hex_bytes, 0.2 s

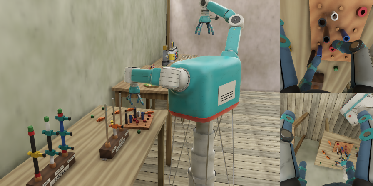R 477 113 1960, 0 100 0, -70 0 -71, 126, tips 0 -73 123, 72 0 123, 0 72 123, -72 0 123. L -49 583 1765, 0 100 0, 77 0 63, 33, tips 0 23 123, 92 0 112, 0 -24 123, -93 0 112. Base. Camera 728, -1 28 96, 100 2 0

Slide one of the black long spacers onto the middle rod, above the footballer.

7F78008028008008000008008008008008008008008008008008008008057FF803800800800BB78008008008008008008008008008008008007FB800800
